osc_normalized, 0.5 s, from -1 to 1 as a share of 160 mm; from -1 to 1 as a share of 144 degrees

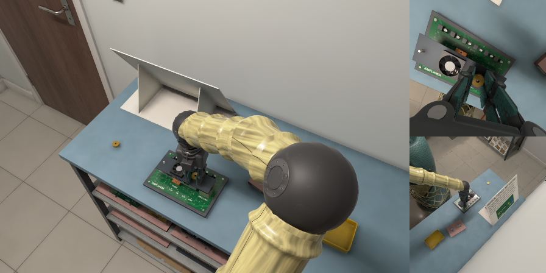R 657 -132 88, 0 -2 -100, -10 -100 2, 22. Base. Camera 129 -306 997, 59 15 -79, 22 -98 -3

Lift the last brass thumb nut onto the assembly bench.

[0.002, -0.006, 0.000, 0.000, 0.002, 0.416, 0.65, 0.000, 0.000, 0.000]
